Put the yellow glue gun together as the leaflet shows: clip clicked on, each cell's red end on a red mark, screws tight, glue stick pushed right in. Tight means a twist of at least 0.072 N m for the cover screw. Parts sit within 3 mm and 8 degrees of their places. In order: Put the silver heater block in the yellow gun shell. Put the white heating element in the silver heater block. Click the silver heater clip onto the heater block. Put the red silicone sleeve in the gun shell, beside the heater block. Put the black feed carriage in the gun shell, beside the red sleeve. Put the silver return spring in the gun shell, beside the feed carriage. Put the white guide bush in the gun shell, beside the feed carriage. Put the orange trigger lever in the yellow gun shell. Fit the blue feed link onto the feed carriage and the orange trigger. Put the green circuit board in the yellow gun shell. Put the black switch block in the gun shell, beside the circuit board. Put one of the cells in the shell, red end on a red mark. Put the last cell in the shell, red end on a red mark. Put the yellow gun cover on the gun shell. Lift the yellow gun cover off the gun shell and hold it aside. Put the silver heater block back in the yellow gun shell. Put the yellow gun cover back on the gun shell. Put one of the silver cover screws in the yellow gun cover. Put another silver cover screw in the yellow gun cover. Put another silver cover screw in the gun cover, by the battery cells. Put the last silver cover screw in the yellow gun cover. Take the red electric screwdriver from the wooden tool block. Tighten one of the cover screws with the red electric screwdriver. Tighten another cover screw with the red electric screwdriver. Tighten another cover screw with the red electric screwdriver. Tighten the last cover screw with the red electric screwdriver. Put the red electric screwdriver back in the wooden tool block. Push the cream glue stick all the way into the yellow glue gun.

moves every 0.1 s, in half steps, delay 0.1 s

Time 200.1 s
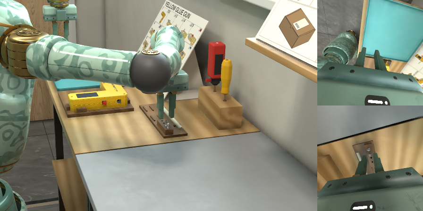C521 R508646590501600500404501471021e497588518 L416621698499600500596501529025e352582725

hold
hold
R498506500
R500512500
R500514498
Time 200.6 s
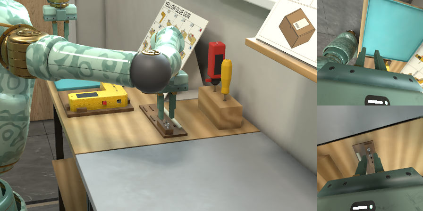C521 R508647590501600500404501471021e497589518 L416621698499600500596500529025e352582725

R500510498
R498506500
R498504500
R500504500
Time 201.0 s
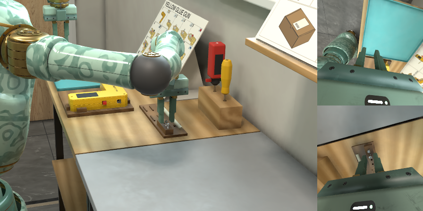C521 R508649590501600500404501471021e497590518 L416621698499600500596501529025e352582725

hold
hold
R498498500500500502487
hold
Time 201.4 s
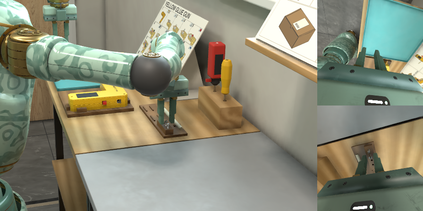C521 R508650590501600500404501471021e497590518 L416621698499600500596501529025e352582725

hold
hold
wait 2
R498492500
R498484500500498498500
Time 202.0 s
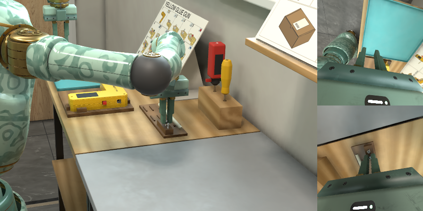C521 R508650590500600499404500471009e497590518 L416621698499600500596501529025e352582725

R500476498
R498468500
R493458503
R483452507
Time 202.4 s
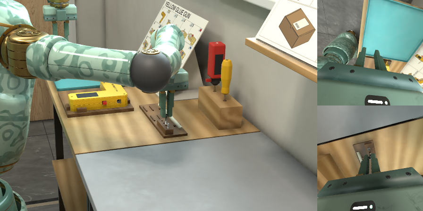C521 R508645590501600500405501470009e497588518 L416621698499600500596501529025e352582725

R454454523
R425462538
R409476548
R403492551498500502500
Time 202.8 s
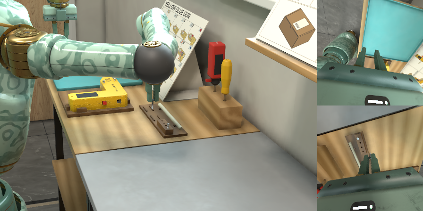C521 R498635595501600500405501470009e499584522 L416621698499600500596501529025e352582725

R401500551
R401500551
R400500553
R400500553
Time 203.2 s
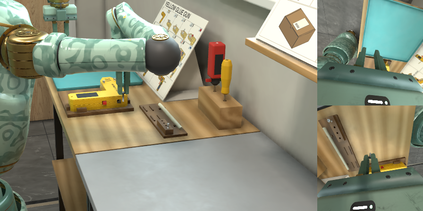C521 R477634606501600499405500470009e503585539 L416621698499600500596501529025e352582725

R400500553
R401502551502502500500
R405500549
R416500545
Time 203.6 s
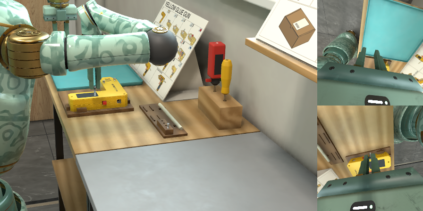C521 R452634619501600499404501471009e502586564 L416621698499600500596501529025e352582725

R429502537
R442502531
R458506522
R474512512500500502500
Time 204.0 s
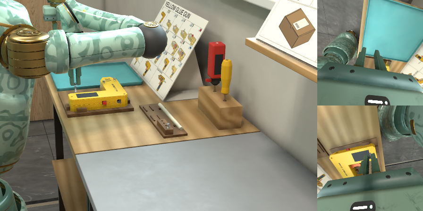C521 R437634626501600500404501471009e496587583 L416621698499600500596501529025e352582725

R489512506
R495508503
R498506500
hold
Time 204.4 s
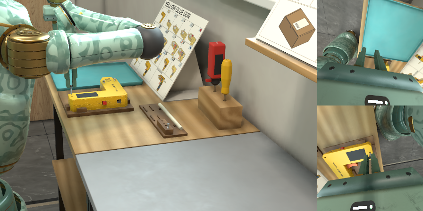C521 R435637628500600499404500471009e494589586 L416621698499600500596501529025e352582725

R500502498
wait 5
R500500500
hold
hold
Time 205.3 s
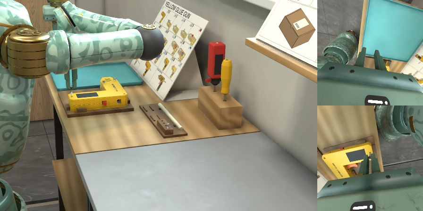C521 R435637628500600499404500471009e494589586 L416621698499600500596501529025e352582725

hold
R500500500
R500502500
R500504500
R500504500
R500506500
